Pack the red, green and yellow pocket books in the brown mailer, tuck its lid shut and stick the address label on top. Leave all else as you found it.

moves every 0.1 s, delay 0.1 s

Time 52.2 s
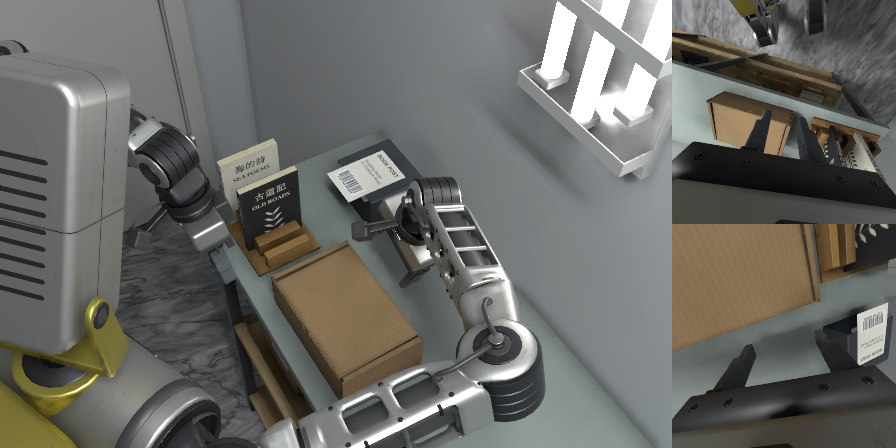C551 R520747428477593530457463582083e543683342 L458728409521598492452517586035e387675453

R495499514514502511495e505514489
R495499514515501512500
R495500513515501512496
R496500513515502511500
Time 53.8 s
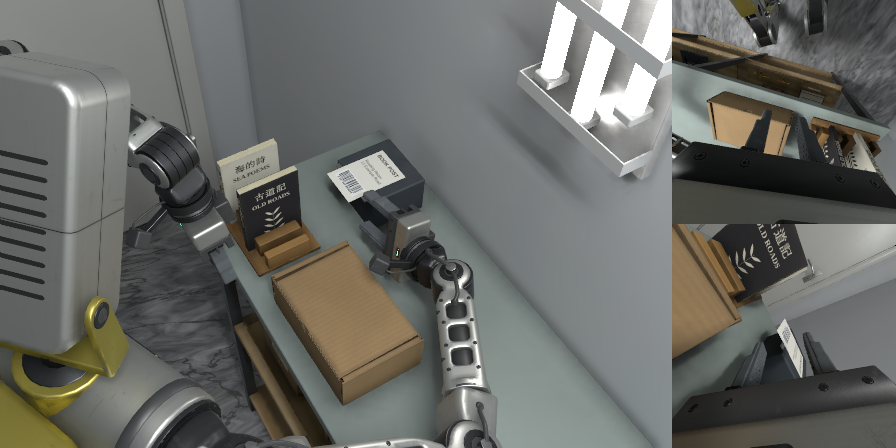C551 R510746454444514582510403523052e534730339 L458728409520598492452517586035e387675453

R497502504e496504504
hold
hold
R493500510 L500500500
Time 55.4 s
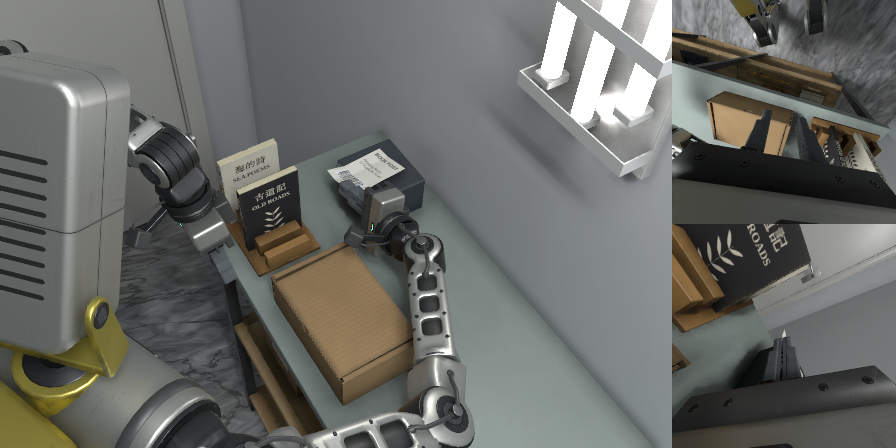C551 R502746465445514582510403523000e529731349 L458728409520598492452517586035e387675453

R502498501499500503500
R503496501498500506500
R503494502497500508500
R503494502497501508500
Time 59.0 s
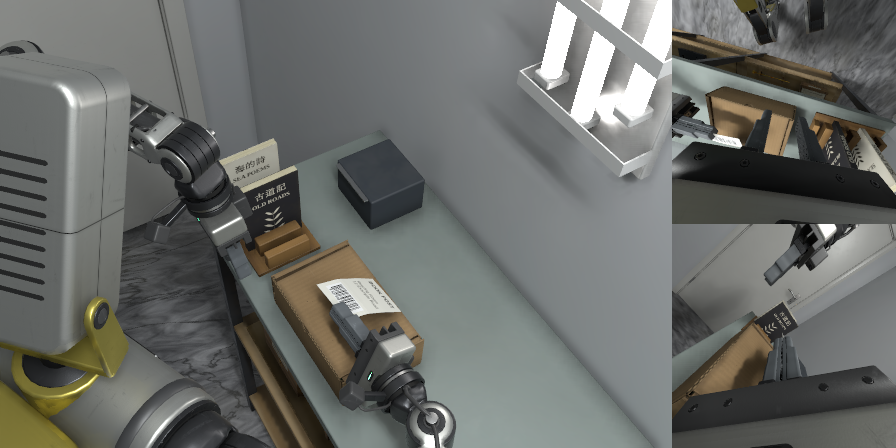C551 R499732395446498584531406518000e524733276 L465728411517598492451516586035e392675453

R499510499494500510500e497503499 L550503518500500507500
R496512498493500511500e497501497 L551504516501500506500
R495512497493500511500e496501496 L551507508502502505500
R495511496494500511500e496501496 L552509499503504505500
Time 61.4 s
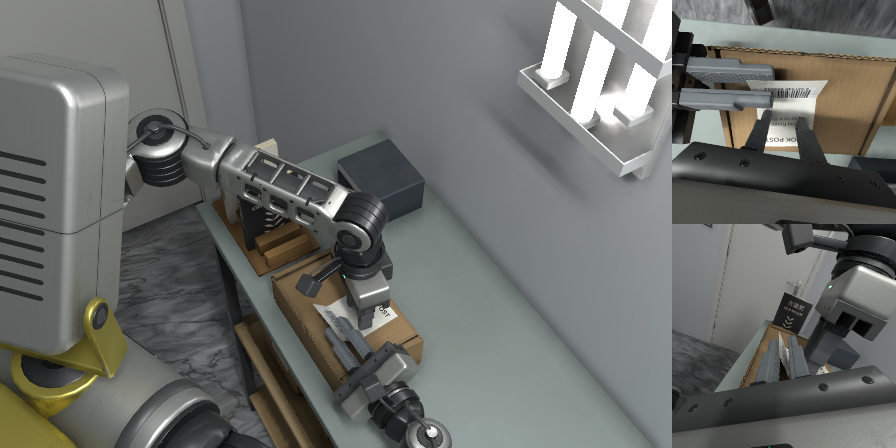C551 R498742394447497585569441542013e523734276 L507750403501600500464500593035e440686429

R494488497
R493485494500500500509 L498504499
R499486482 L492496495
R507487469500500501526 L483488490
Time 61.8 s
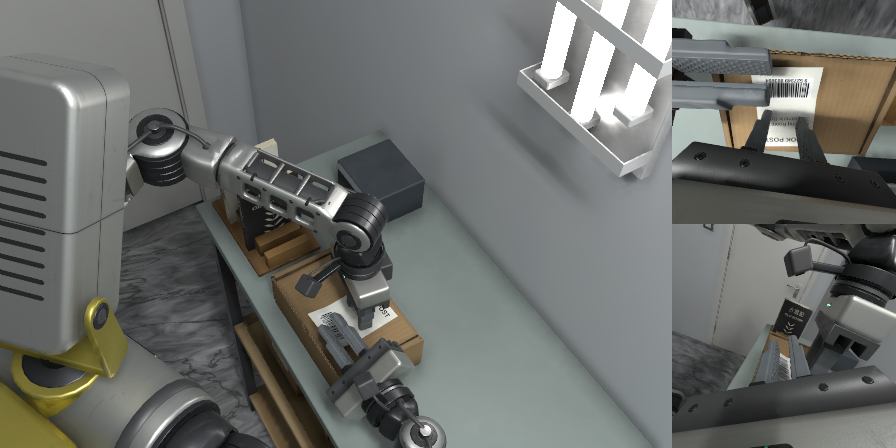C551 R496736390447498585569441541022e523730272 L506750403500600500464500593035e440686430

R511487462e482477466 L477489486
R513487461500500500518e473484467 L475498485
R515488460e467490469 L483509490
R516489459500500500511e462496473 L493513497
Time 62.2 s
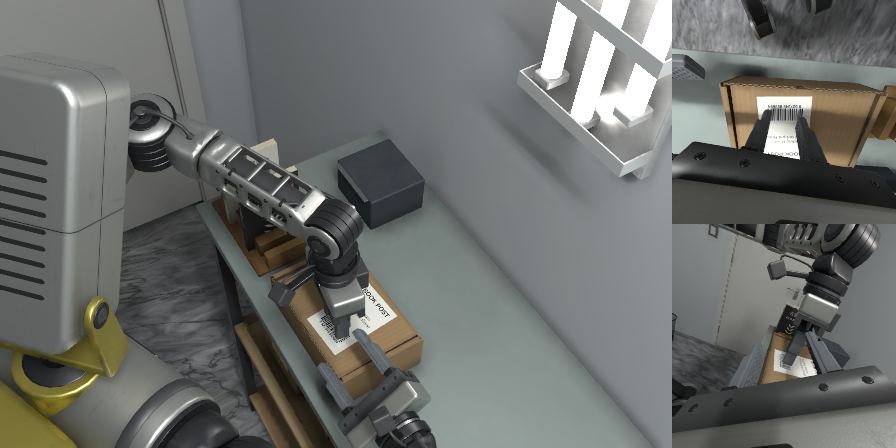C551 R502731374447498585569441542059e513722258 L497748397501600500464500593035e435684434

R515490463e462506482 L500511499
R512492470e465513489
R508496482e478512496 L500494500
R504499493 L499481501500500500508
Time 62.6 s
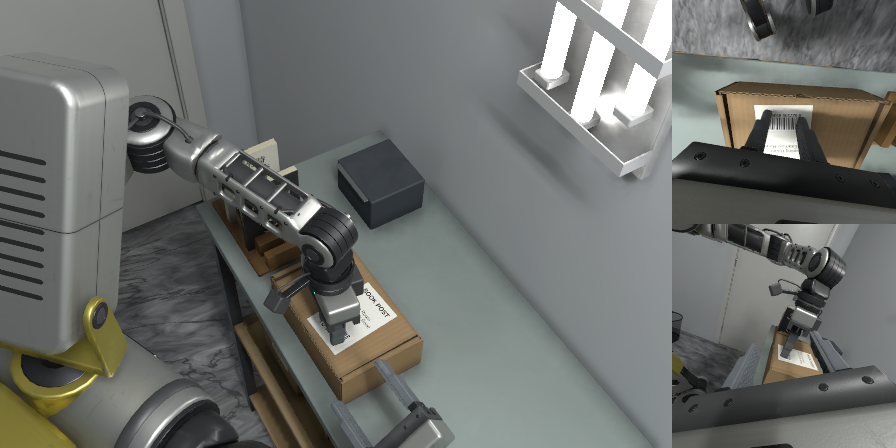C551 R506727362447498585569441542070e502724253 L497750397500600500464500593035e436685434

L493468507499498499500e488481507
L485461513497496499519e478479514
L477462521495495499500e469482520
L472466524494493498511
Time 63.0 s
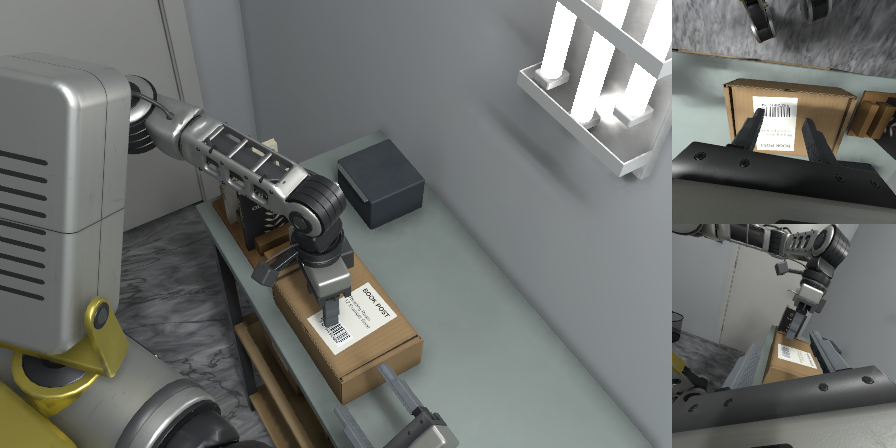C551 R507727361447498585570441542070e499725252 L493737401502600497461503592054e431678437

L470469526495492497500
L471471525495493498505
L477477519496495499500
L483483514497496499500
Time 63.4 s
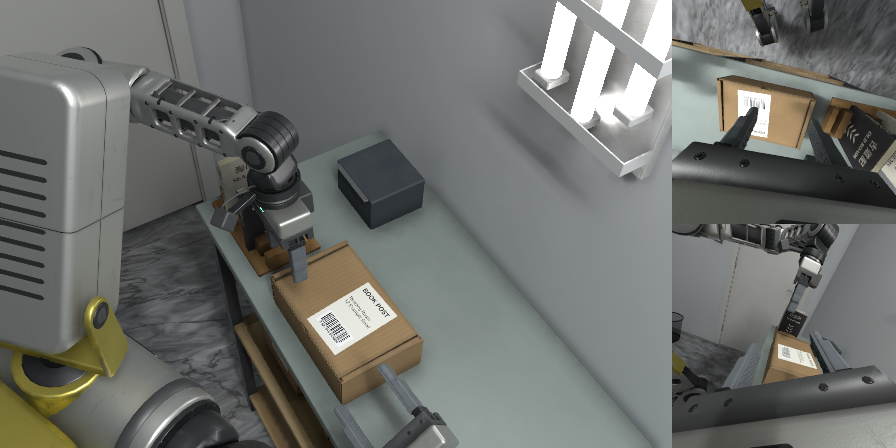C551 R507727361447498585570441542070e499725252 L479723412506599489451513586070e410673448

L491491507
L497497503499499500500
hold
hold
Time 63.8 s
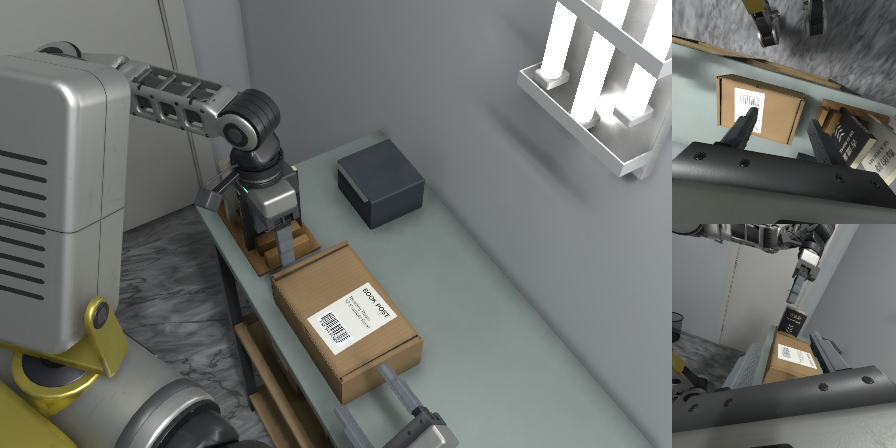C551 R507727361447498585570441542070e499725252 L477721414507599488449514585070e407673449

hold
hold
hold
hold
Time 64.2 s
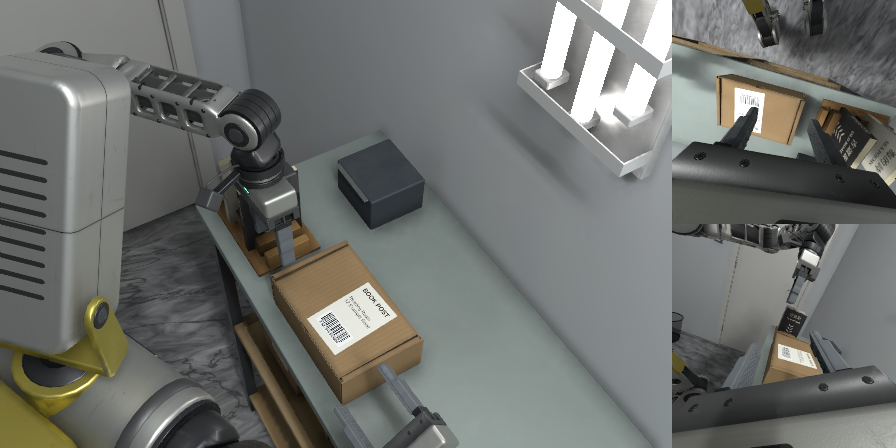C551 R507727361447498585570441542070e499725252 L477721414507599488449514585070e407673449

hold
hold
hold
hold
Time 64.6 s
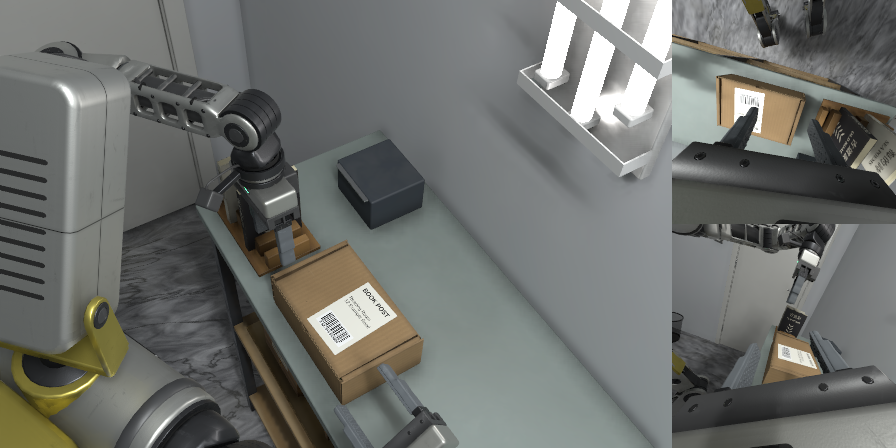C551 R507727361447498585570441542070e499725252 L477721414507599488449514585070e407673449

done
